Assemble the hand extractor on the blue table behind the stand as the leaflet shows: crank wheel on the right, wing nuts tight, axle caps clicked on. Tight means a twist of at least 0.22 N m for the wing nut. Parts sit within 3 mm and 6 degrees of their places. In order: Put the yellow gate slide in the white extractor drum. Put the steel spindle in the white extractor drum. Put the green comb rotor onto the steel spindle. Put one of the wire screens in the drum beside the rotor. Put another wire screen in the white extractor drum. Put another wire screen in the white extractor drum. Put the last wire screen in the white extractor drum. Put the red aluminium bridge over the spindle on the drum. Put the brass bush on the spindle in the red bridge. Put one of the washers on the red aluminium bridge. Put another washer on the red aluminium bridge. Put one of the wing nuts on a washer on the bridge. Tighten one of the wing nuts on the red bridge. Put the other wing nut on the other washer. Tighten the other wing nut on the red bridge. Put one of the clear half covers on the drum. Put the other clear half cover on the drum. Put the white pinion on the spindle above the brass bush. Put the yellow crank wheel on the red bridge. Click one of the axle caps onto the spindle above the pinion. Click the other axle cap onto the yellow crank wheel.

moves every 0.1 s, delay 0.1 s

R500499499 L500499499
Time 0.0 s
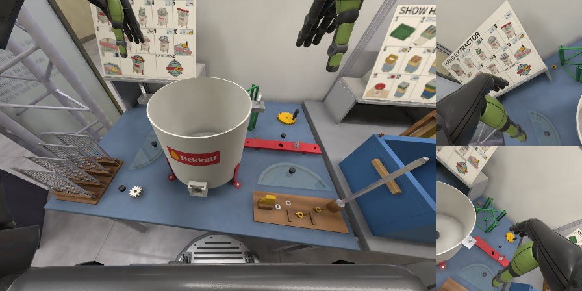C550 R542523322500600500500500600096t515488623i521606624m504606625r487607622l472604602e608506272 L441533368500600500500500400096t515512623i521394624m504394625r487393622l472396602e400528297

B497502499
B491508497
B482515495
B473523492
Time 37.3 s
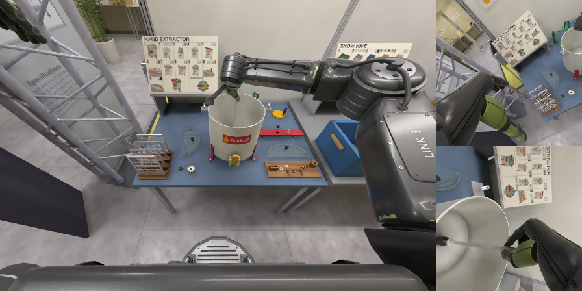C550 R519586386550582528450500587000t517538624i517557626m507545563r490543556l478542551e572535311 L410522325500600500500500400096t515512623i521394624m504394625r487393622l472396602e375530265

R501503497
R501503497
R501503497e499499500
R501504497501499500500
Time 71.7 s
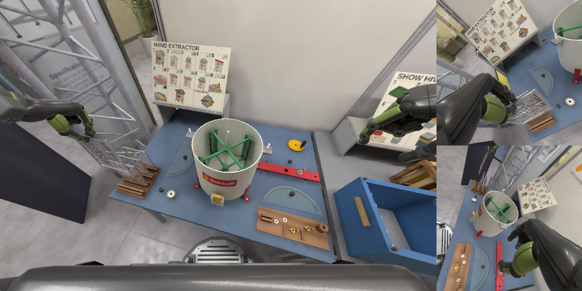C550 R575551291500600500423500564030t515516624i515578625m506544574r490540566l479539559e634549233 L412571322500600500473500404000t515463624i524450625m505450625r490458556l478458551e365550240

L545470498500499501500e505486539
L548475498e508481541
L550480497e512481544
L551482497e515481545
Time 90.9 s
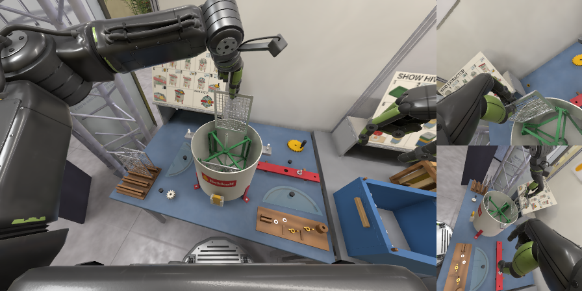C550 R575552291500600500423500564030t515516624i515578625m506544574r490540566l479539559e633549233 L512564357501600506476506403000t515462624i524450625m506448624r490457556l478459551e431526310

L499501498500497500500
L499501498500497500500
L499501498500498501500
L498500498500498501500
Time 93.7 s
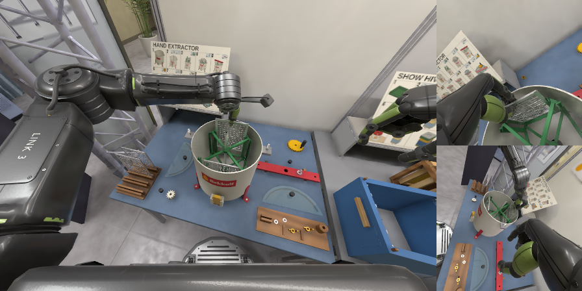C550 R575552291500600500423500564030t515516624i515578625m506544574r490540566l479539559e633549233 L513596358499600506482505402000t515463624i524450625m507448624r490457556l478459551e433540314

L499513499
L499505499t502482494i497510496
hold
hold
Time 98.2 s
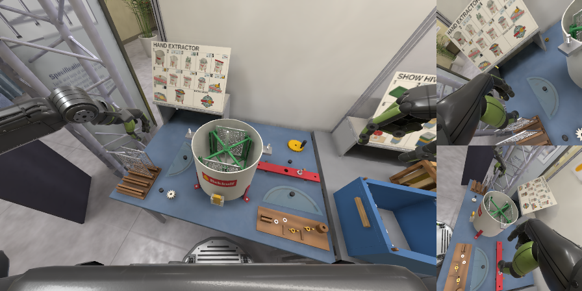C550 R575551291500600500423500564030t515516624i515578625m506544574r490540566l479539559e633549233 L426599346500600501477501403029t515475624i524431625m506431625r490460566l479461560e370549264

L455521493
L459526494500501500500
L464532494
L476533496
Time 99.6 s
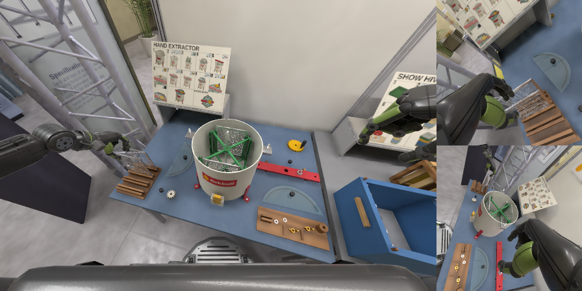C550 R575551291500600500423500564030t515516624i515578625m506544574r490540566l479539559e634549233 L400622342500600500476500403029t515475624i524431625m506431625r490460566l479461560e367554251

L501499500
hold
hold
L501507504500501500500t500495500i500504500m500505500
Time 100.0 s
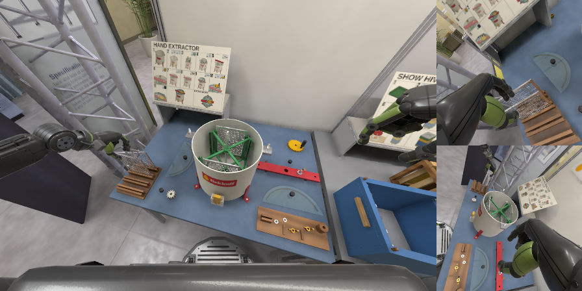C550 R575551291500600500423500564030t515516624i515578625m506544574r490540566l479539559e634549233 L400622343500600500476500403029t515475624i524431625m506431625r490460566l479461560e367554251

L503515507500502500500e502500513
L502519505t500495500i500504500m500505500e502499511
L501517502t500496500i500504500m500505500
L500511499t500496500i500504500m500505500
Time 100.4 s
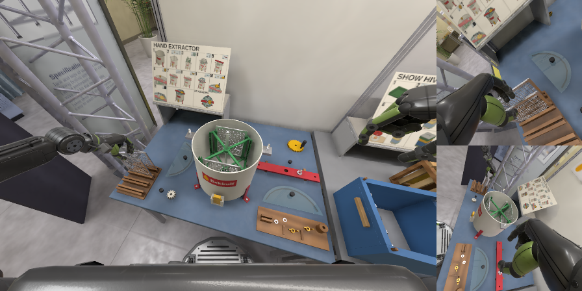C550 R575552291500600500423500564030t515516624i515578625m506544574r490540566l479539559e634549233 L401630345500600500474500403017t515469624i524436625m506438625r490460566l479461560e368555256

Lt500496500i500504500m500505500
Lt500495500i500505500m500505500
Lt500495500i500505500m500505500
Lt500495500i500505500m500505500
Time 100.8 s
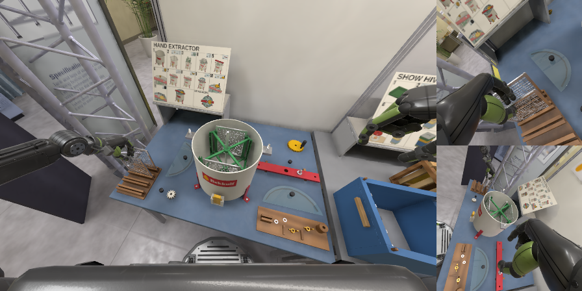C550 R575551291500600500423500564030t515516624i515578625m506544574r490540566l479539559e634549233 L401631345500600500474500403007t515464625i524441625m506443625r490460566l479461560e368555256

Lt500495500i500505500m500505500
Lt500499500i500505500m500501500
Lt500496499i500501500m500502499
Lt501488496i499504498m499506497r500500498l500500498
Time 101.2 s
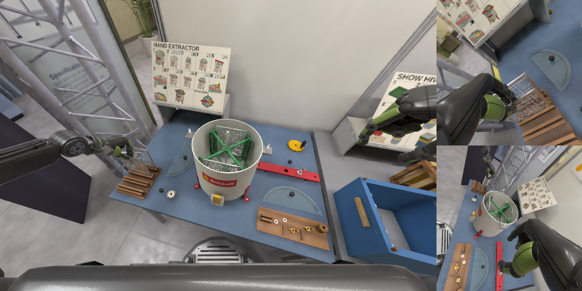C550 R575552291500600500423500564030t515516624i515578625m506544574r490540566l479539559e634549233 L401631345500600500474500403001t515463625i524446626m506446626r490460566l479461560e368555256

Lt502480492i498507496m499509495r500500497
Lt502479491i498508496m499510494r500500497l501500497
Li498509496m499511494r500500497
Lr500500497l501499498
Lr500500497l501499498
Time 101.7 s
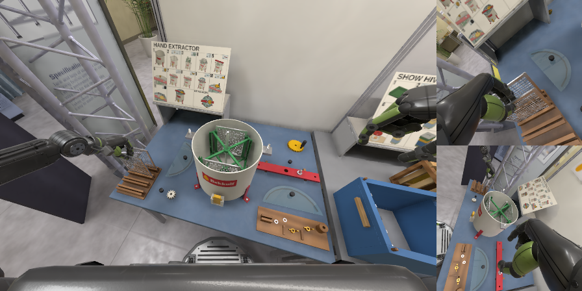C550 R575551291500600500423500564030t515516624i515578625m506544574r490540566l479539559e634549233 L401631345500600500474500403000t515460624i524446625m505446625r490460562l479461556e368555256

Lr500500497l500500498
Lr500500497l500500498
L500497500
L500486500r500499498l500499498
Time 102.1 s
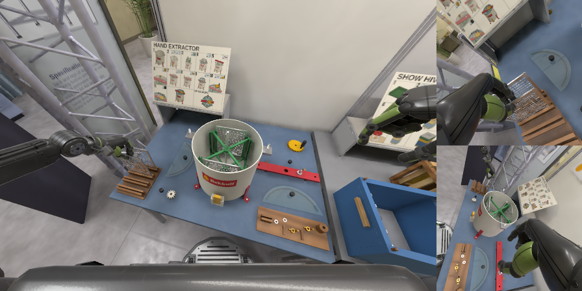C550 R575551291500600500423500564030t515516624i515578625m506544574r490540566l479539559e634549233 L401631345500600500474500403000t514460624i524446625m505446625r490460559l479460554e368555256

L500473499
L503459499
L506449499t503481492r499499499l500499499
L513447499500501500500
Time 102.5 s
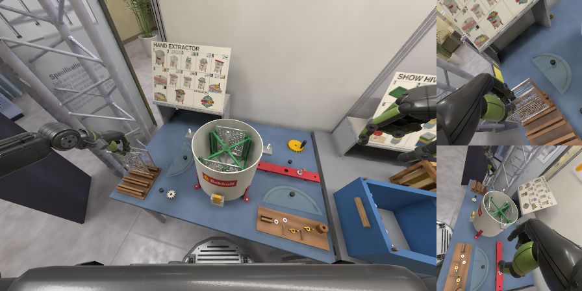C550 R575551291500600500423500564030t515516624i515578625m506544574r490540566l479539559e634549233 L401620345500600500474500403000t515460624i524446625m505447625r491459557l479459552e367553253

L520449499
L525451499r500498499
L529454499
L533456499
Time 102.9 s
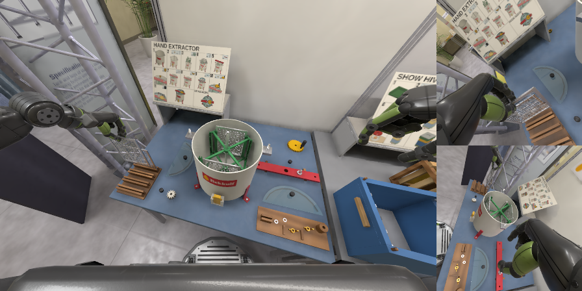C550 R575551291500600500423500564030t515516624i515578625m506544574r490540566l479539559e634549233 L411595344500600500473500404000t515460624i524446625m505447625r490457556l478458551e368549255

L535459498e507484520
L535463498500504500500e508484521
L533467498500508500500e508487520
L531471499500513500500e508490519
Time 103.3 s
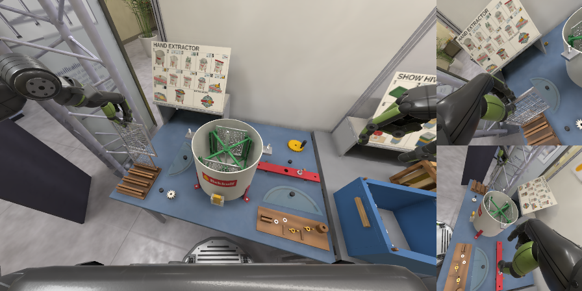C550 R575551291500600500423500564030t515516624i515578625m506544574r490540566l479539559e633549233 L426578344500600500469500405000t515460624i524446625m505447625r490457556l478458551e371543264

L528474499501517500500e508489516
L527476499501519499500
L527476498500519499500
L527476498500519499500t501481492i497510496
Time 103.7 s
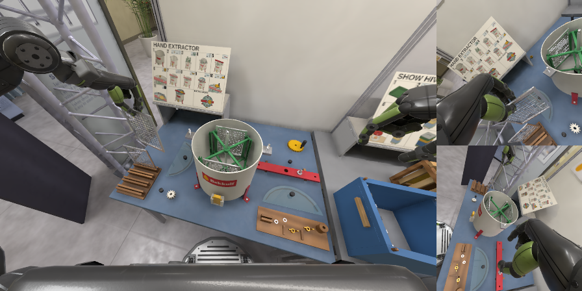C550 R575551291500600500423500564030t515516624i515578625m506544574r490540566l479539559e633549233 L439567344501600501446501416000t515460624i524446625m505447625r490457556l478458551e375539272

L527475498501519499500
L527475499501519499500
L527476498501519500500
L527477498500518500500
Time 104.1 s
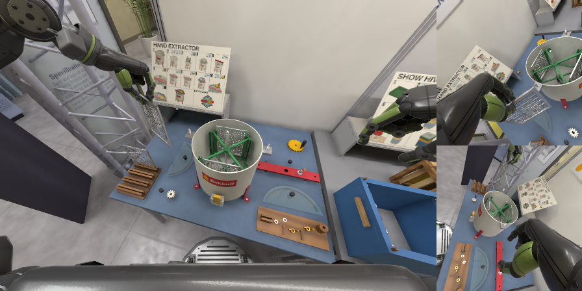C550 R575551291500600500423500564030t515516624i515578625m506544574r490540566l479539559e633549233 L450558343502600501427502432000t514460624i523446625m505447625r490457556l478458551e379535278

L528476498500518499500
L528477498501519499500e521489521
L529478498501519499500e523487520
L530480498500518499500
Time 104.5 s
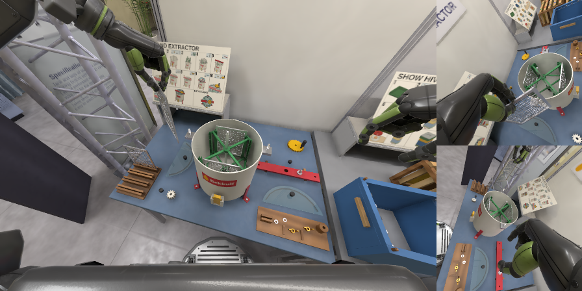C550 R575551291500600500423500564030t515516624i515578625m506544574r490540566l479539559e633549233 L462548343502600501410503456000t514460624i523446625m505447625r490457556l478458551e388531287

L531484498500518499500
L532492498500519499500
L532500498500519499500
L526512498500518499500
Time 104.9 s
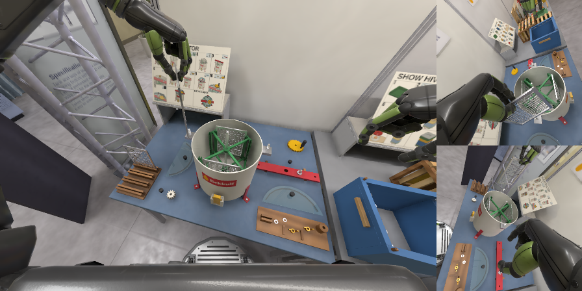C550 R575552291500600500423500564030t515516624i515578625m506544574r490540566l479539559e633549233 L478542342504600500401504487000t514460624i523446625m505447625r490457556l478458551e403528299

L520523498500518499500e516512514
L512530499500518499500e512516512
L506532499500518499500e509519510
L502531499500514499500e505518507
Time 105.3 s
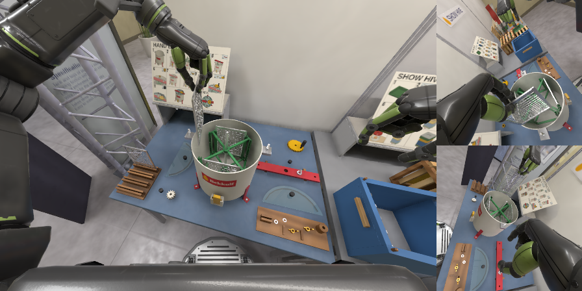C550 R575552291500600500423500564030t515516624i515578625m506544574r490540566l479539559e633549232 L486551342505600499401505511000t514460624i523446625m505447625r490457556l478458551e408533304

L500527499500508499500
L499515498
L498504498500501500500
hold
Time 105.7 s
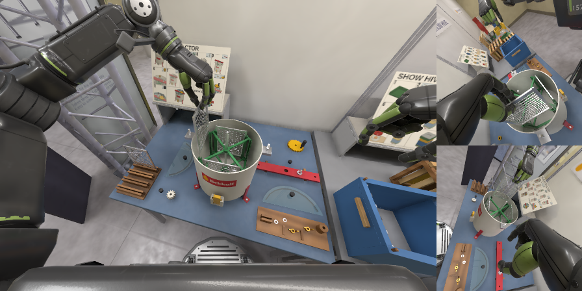C550 R575552291500600500423500564030t515516624i515578625m506544574r490540566l479539559e633549232 L487563342506600498403506525000t514460624i523446625m505447625r490457556l478458551e409539305

hold
hold
hold
hold
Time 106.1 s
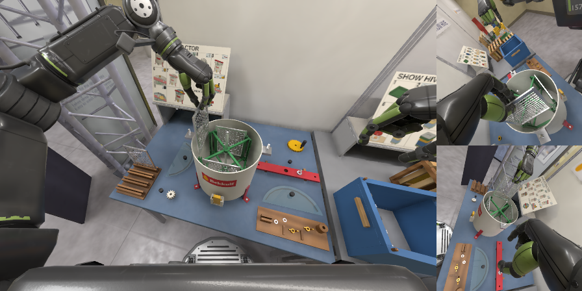C550 R575552291500600500423500564030t515516624i515578625m506544574r490540566l479539559e633549232 L487563342506600498404506526000t514460624i523446625m505447625r490457556l478458551e409539306

L498499498
hold
L498499499
hold
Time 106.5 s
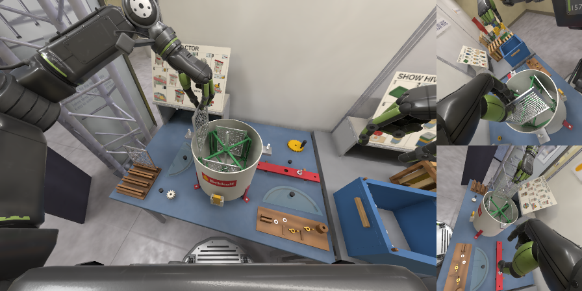C550 R575552291500600500423500564030t515516624i515578625m506544574r490540566l479539559e633549232 L487563342506600498404506526000t514460624i523446625m505447625r490457556l478458551e408539306

hold
hold
L499500499
L500501500500501500500
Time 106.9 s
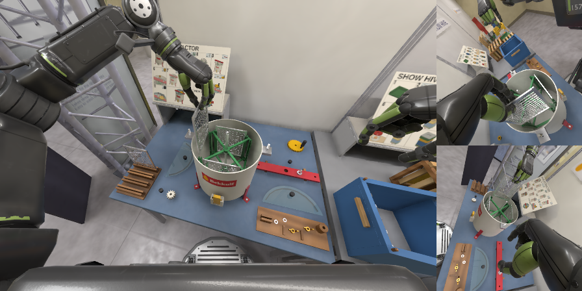C550 R575552291500600500423500564030t515516624i515578625m506544574r490540566l479539559e633549232 L487563342506600498404506526000t514460624i523446625m505447625r490457556l478458551e408539306

L501503500t501481493
L501504500500501500500
L500504501500502500500
L500503501
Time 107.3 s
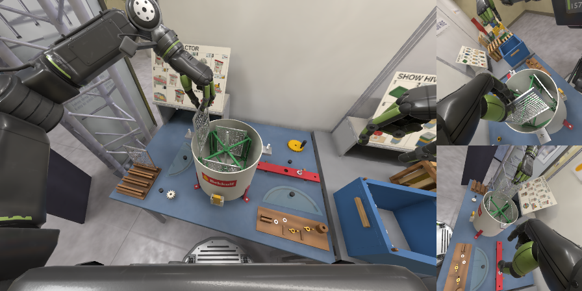C550 R575552291500600500423500564030t515516624i515578625m506544574r490540566l479539559e633549232 L487565342505600498404506528000t514460624i523447625m505447625r490457556l478458551e410541306

L500502500
L500501500
L499502499500501500500
L499503499
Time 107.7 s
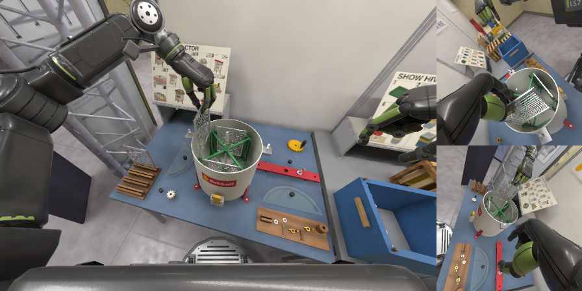C550 R575552291500600500423500564030t515516624i515578625m506544574r490540566l479539559e633549232 L488566343505600498404506528000t514460624i523447625m505447625r490457556l478458551e410541307

L499503499
L499502499
L499503498
L499504498
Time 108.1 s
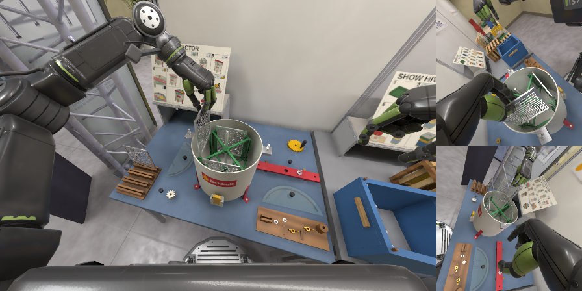C550 R575552291500600500423500564030t515516624i515578625m506544574r490540566l479539559e633549232 L488568343505600498405506529000t514460624i523447625m505447625r490457556l478458551e410542307

L498504499
L498504500
L499505499
L499497499
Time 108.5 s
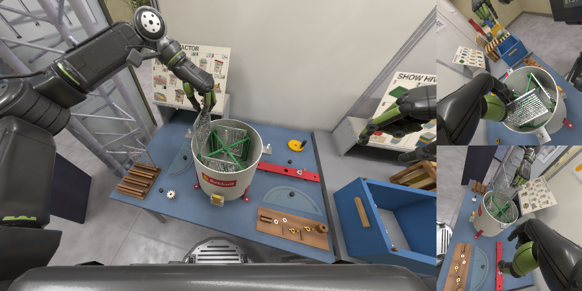C550 R575552291500600500423500564030t515516624i515578625m506544574r490540566l479539559e633549233 L488570343505600498405506529000t514460624i523447625m505447625r490457556l478458551e410543307

hold
hold
hold
hold
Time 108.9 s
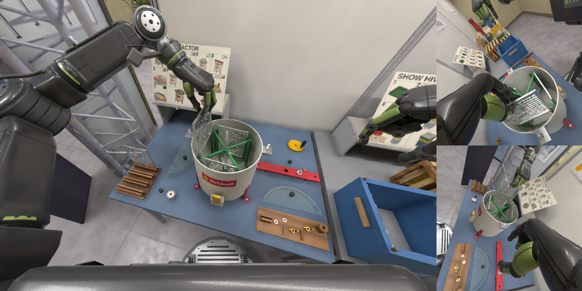C550 R575552291500600500423500564030t515516624i515578625m506544574r490540566l479539559e633549232 L488570343505600498405506529000t513461624i523447625m505447625r490457556l478458551e410543307

hold
L499496499500498500500
L499493499499496500500
L499491499498496500500
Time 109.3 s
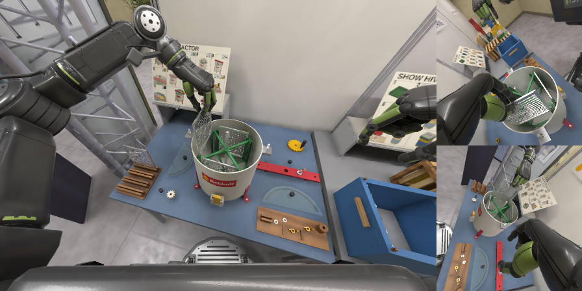C550 R575552291500600500423500564030t515516624i515578625m506544574r490540566l479539559e633549232 L488569343505600497404506527000t513461624i523447625m505447625r490457556l478458551e410543307

L499491499498496500500
L500492498499496500500
L499493498499497500500
L499495499
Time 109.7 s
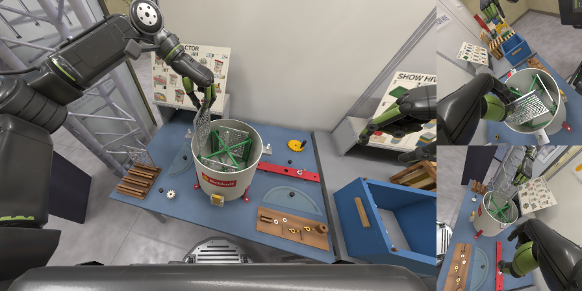C550 R575552291500600500423500564030t515516624i515578625m506544574r490540566l479539559e633549232 L488566343505600495403506522000t513461624i523447625m505447625r490457556l478458551e410541306

L499497499
hold
hold
hold
